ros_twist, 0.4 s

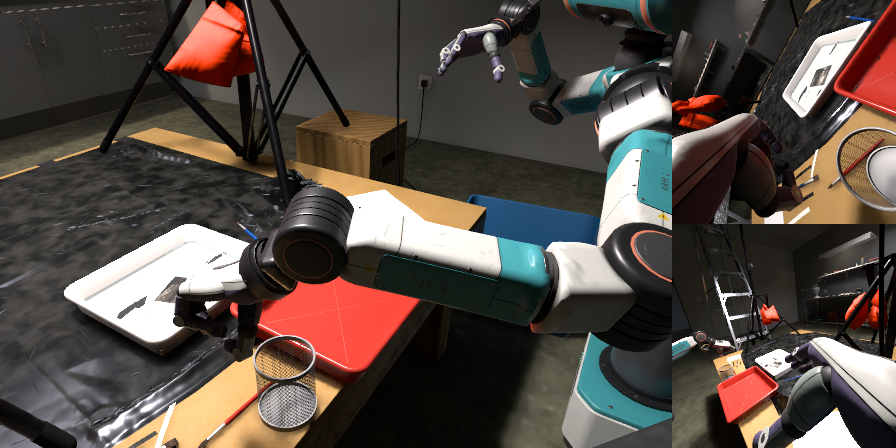R 479 -19 349, -27 72 -64, 83 51 22, 93, tips 15 -10 122, 21 103 119, 4 105 123, -13 105 119, -28 101 98. L 520 718 149, 13 29 -95, -99 9 -11, 11, tips 18 -27 104, 17 -69 105, 7 -36 86, -8 -32 78, -18 -33 70. Camera 158 1019 558, 47 -74 -48, -85 -53 0

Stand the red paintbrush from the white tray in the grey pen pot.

right_twist: {linear: {x: 0.000, y: 0.000, z: 0.000}, angular: {x: 0.00, y: 0.00, z: 0.00}}
right_gripper: {position: 0.093}
right_thumb: {thumb_x: 0.000, thumb_y: 0.000, thumb_z: 0.000}
right_index: {index_x: 0.000, index_y: 0.000, index_z: 0.000}
right_middle: {middle_x: 0.000, middle_y: 0.000, middle_z: 0.000}
right_ring: {ring_x: 0.000, ring_y: 0.000, ring_z: 0.000}
right_little: {little_x: 0.000, little_y: 0.000, little_z: 0.000}
left_twist: {linear: {x: 0.014, y: 0.014, z: -0.102}, angular: {x: -0.56, y: 0.20, z: 0.11}}
left_gripper: {position: 0.010}
left_thumb: {thumb_x: 0.000, thumb_y: 0.000, thumb_z: 0.000}
left_index: {index_x: 0.000, index_y: 0.000, index_z: 0.000}
left_middle: {middle_x: 0.000, middle_y: 0.000, middle_z: 0.000}
left_ring: {ring_x: 0.000, ring_y: 0.000, ring_z: 0.000}
left_little: {little_x: 0.000, little_y: 0.000, little_z: 0.000}
